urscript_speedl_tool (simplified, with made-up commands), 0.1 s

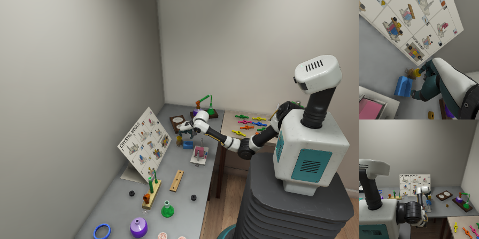R 20 872 1074, 6 97 24, -94 -2 33, 36, tips 15 12 124, 15 81 125, 6 44 74, -10 40 66, -21 39 59. Base. Camera 974, -2 56 83, 100 3 0

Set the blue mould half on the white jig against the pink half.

speedl(in_tool([-0.007, -0.004, 0.005, 0.00, 0.00, 0.00]), a=5)
rq_move(162)
set_thumb([0.000, 0.000, 0.000])
set_index([0.000, 0.000, 0.000])
set_middle([0.000, 0.000, 0.000])
set_ring([0.000, 0.000, 0.000])
set_little([0.000, 0.000, 0.000])
set_base([-0.001, 0.023, 0.00])
